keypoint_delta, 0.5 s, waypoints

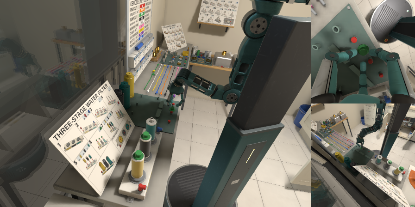R 171 648 957, 0 100 0, 24 0 -97, 36, tips 0 -27 152, 22 13 152, -23 13 152. Base. Camera 697, 5 56 82, 100 -9 0

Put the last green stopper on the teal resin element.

R500530499498499505501499496t500500500i500500500m500500500 B500500500
